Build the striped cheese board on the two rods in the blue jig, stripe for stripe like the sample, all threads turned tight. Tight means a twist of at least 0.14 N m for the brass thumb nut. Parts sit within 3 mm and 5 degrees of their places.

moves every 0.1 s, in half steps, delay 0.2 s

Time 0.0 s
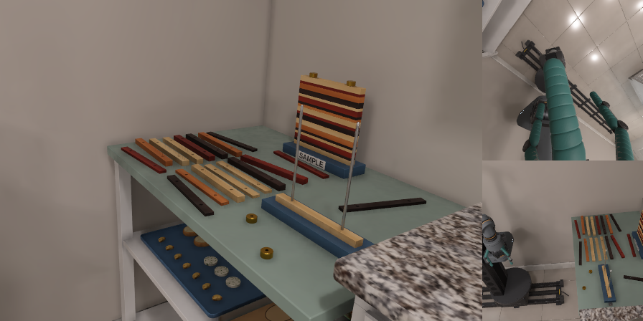C519 R404546378501600500557500418128e361507399

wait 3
Re496492507
R500502500
Re492484509
Re491480511
Re490478513
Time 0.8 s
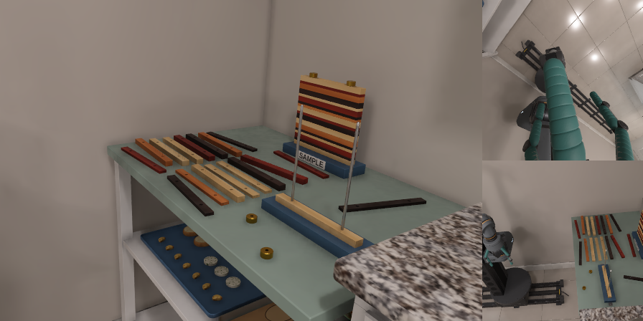C519 R404546378501600500557500418128e361505400

Re490478513
Re490474513
Re490472513
Re490470513
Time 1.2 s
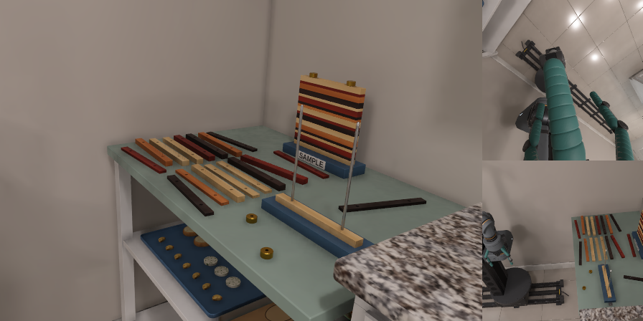C519 R404546378500600500557500418128e359501403

Re489466514
Re489464514
Re490464513
Re491462511
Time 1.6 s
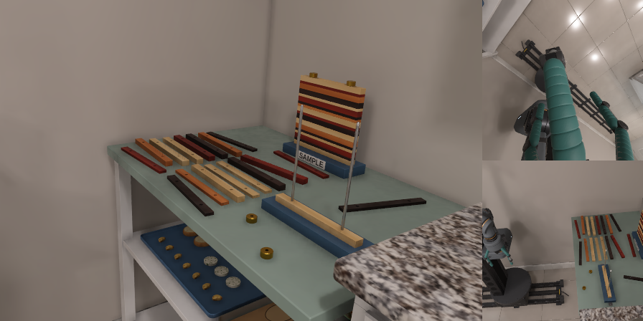C519 R404546378500600500557500418128e357494405

R500500500e491460511
Re492460509
Re495460509
Re495460509
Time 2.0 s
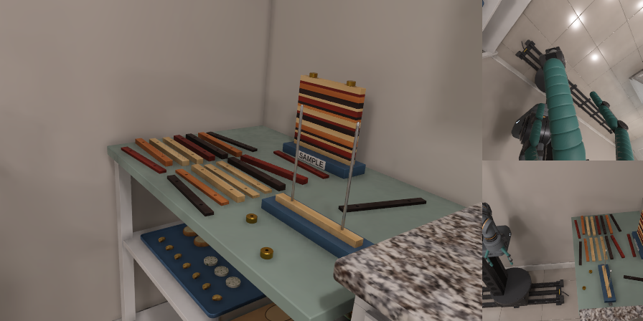C519 R404546378500600500557500418128e355486408

Re496460507
Re499460506
Re499460506
Re500460504
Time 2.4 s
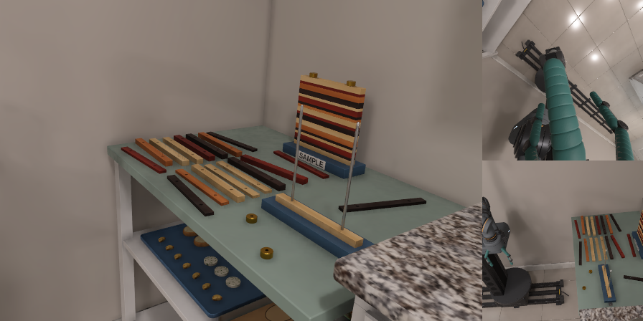C519 R404546378500600500557500418128e354477409

Re501460503
R499500502e502460501
Re503460502
Re506460501
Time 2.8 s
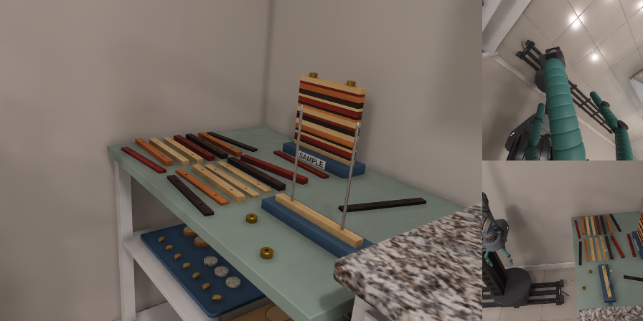C519 R404546378500600500557500418128e355468410

Re507460500
Re507460497
R500498500e508460495
Re509460496
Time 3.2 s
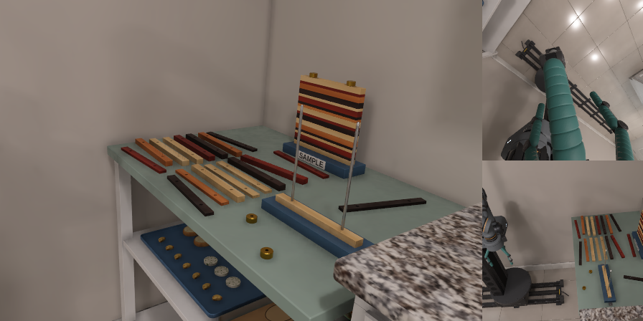C519 R404546378500600500557500418128e356459410

Re512460496
Re513460494
Re514460492
Re514462492
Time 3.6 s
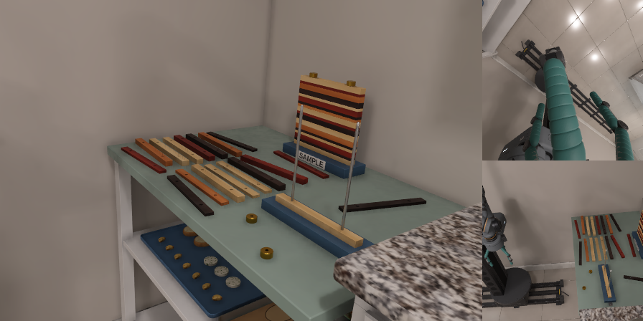C519 R404546378500600500557500418128e359450408

R500498500e514464492
Re514468492
Re513472494
Re511476493
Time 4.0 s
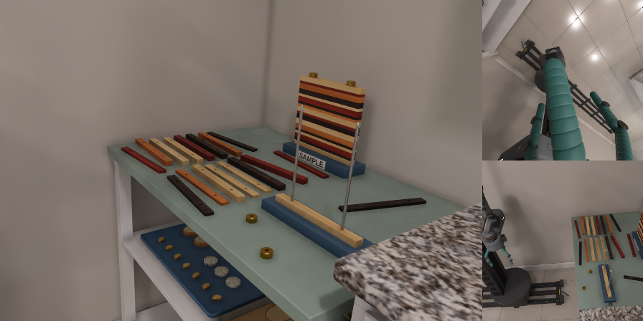C519 R404546378500600500557500418128e362442406

Re509480494
R500498500e508484495
Re507486497
Re507488497
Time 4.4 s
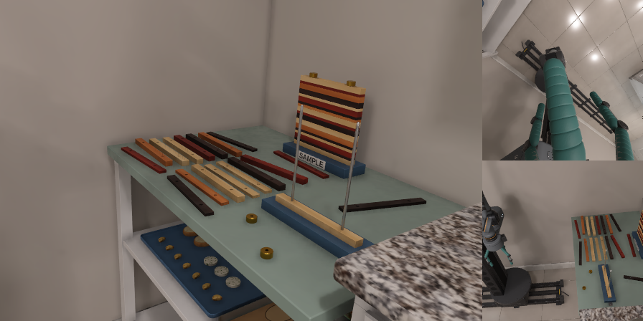C519 R404546378500600500557500418128e366436405

hold
Re504492498
hold
R500498500
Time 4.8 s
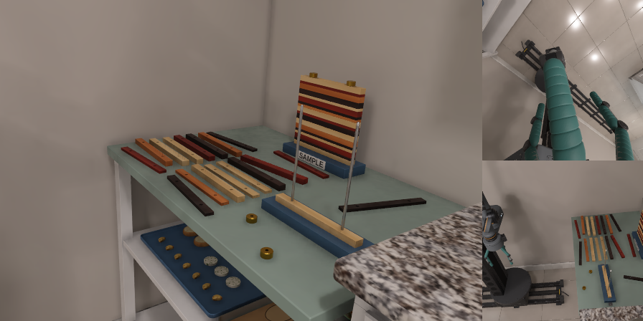C519 R404546378500600500557500418128e367434404

hold
hold
hold
B502500499
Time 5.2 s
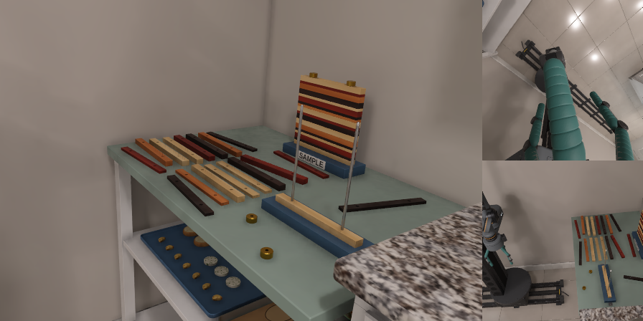C519 R404546378500600500557500418128e367433403

B508500495
B518500488
B529500482
B539501476
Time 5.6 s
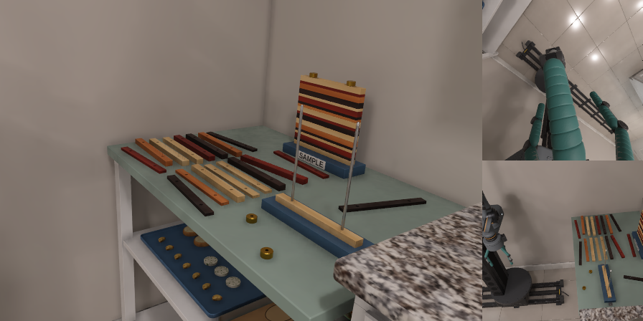C519 R405546378501600500556500417128e368433404

B548502470
B555502465
B560504462
B563507460
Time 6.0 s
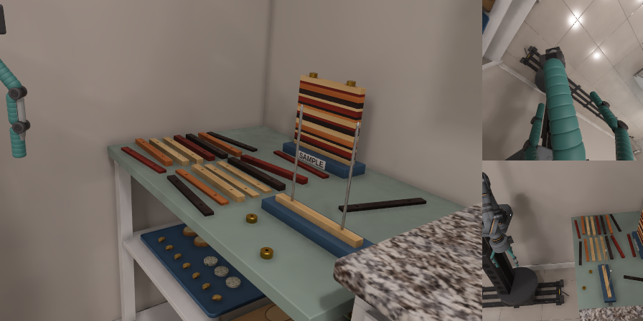C519 R417546380501600500549500413128e381433409

B564509459
B564511460
B562512461
B557513463
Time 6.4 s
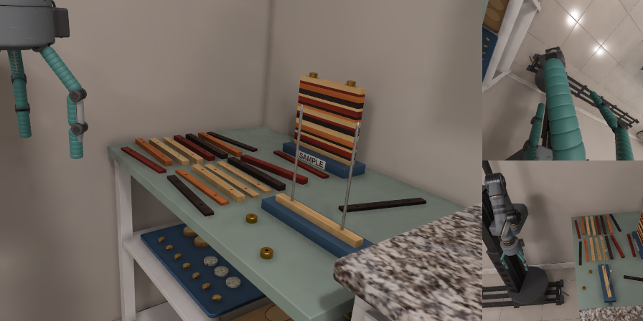C519 R435546385501600500538500408128e402433417

B551514466
B544513471
B535511477
B521507483
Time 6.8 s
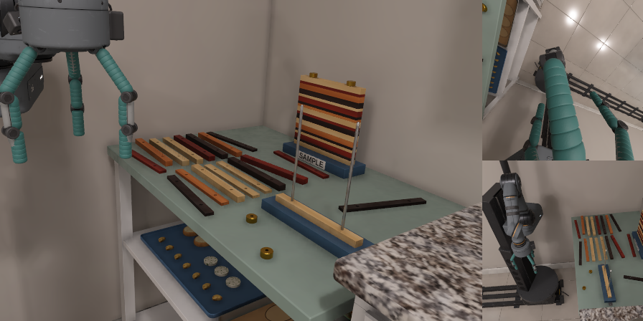C519 R449546389500600500528500404128e421433425

B507503489
hold
hold
hold
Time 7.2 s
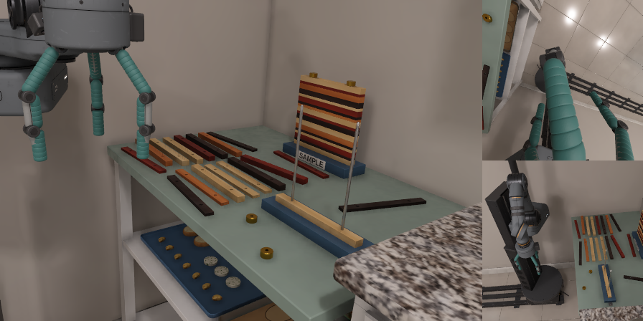C519 R453546390500600500523500403128e428433428

hold
hold
hold
hold
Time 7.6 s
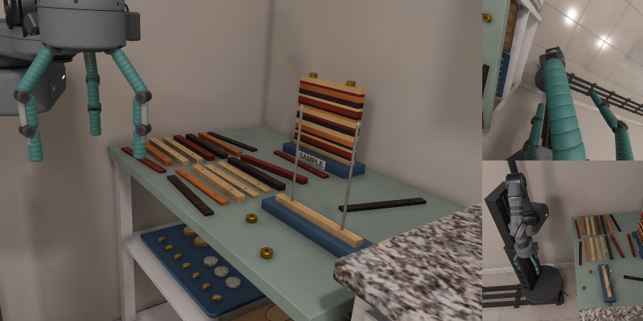C519 R453546390500600500523500403128e427433427

hold
R505510522500496500460
R507520549502490501460
R510530575499484502460
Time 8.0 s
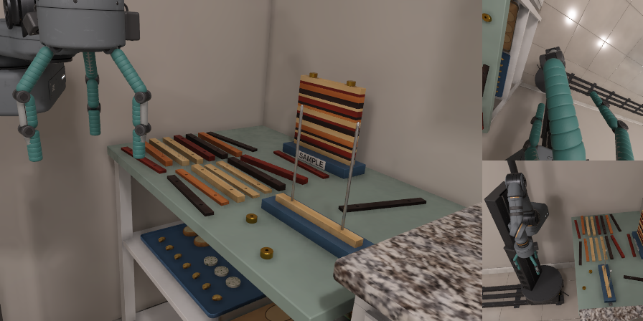C519 R452546390501600500524500403128e428433427

R514536588500482500460
R514534584500482500460
R514528569500484500460e532504543
R512526564503486499460e538508552
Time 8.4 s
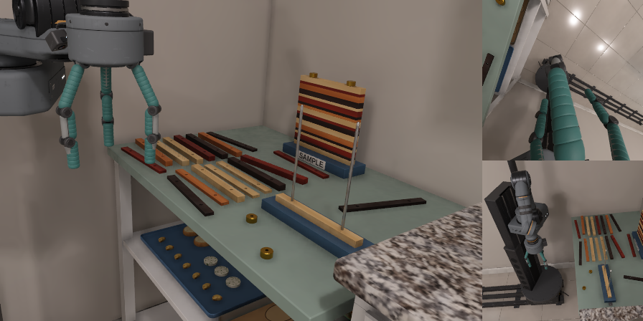C519 R455553407500600500535500406101e430433434

R513532578502484501460e538512556
R513538593500482500465e534516559
R515540598500480500500e531518559
R516540599500480500500e530520558
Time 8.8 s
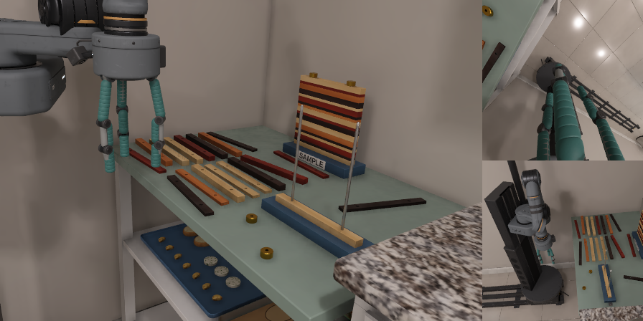C519 R458560423500600500546500411065e438435444

R516542599500480500500e530528558
R516542599500478500500e525526562
R516540599500478500500e523534566
R518540600500478500500e519532573
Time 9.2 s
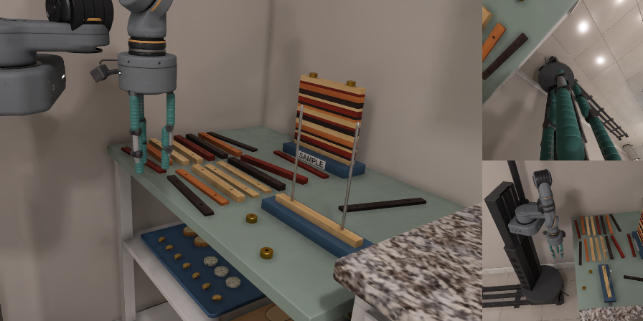C519 R461570445500600500560500420044e445440457

R515540601500478500500e514538577
R516540599500480500500e507540580
R516540599501480498500e510542575
R516542599501478498500e516538573
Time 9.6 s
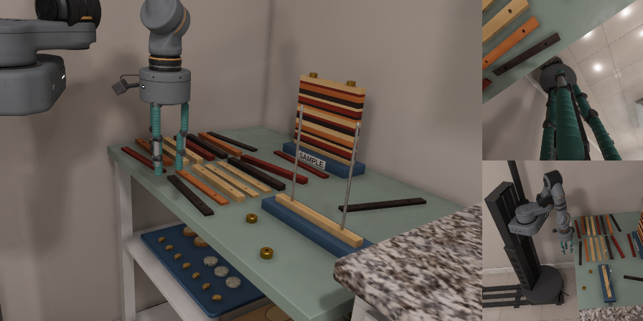C519 R465579467499600500572500430044e450448472

R516548592501478498500
R514554584501480498500
R509552557500484500500
R505546526500488500500
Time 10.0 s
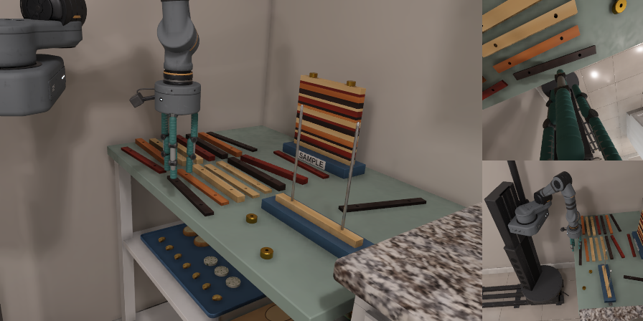C519 R468589488499600500582500443044e454457488

R502528508501494498500
hold
hold
R500500500
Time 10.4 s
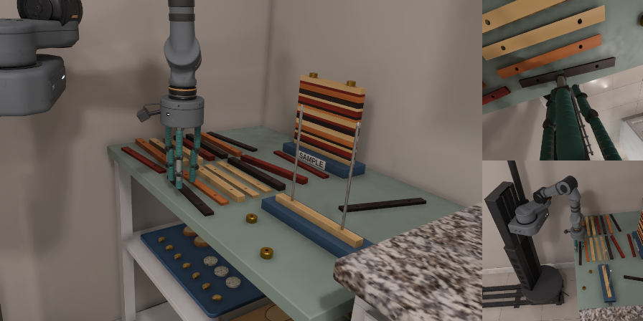C519 R470598494500600500586500449044e459466495

hold
R509498496500498500500
R519494493
R516494493501498498500
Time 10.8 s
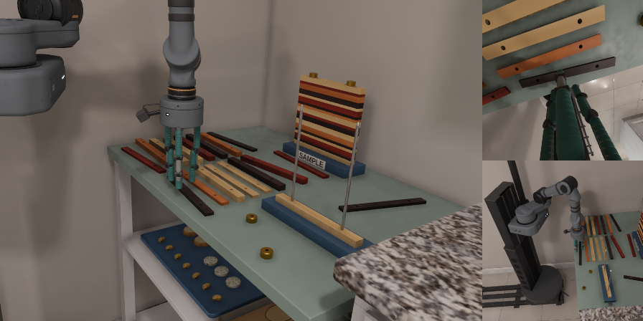C519 R470597494500600500586500449044e459466495

hold
hold
hold
hold
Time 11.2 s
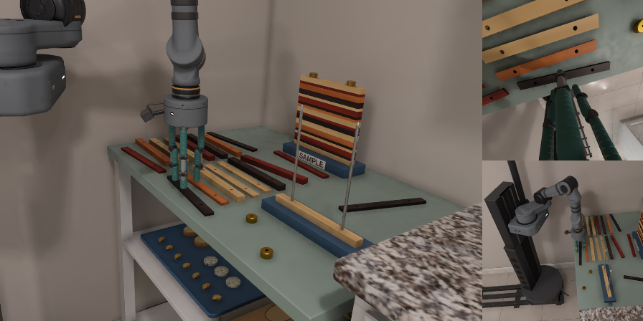C519 R472597493501600500587500450044e460465493

R503512495
R505524491501502503500
R504526493
R502524497500500500500
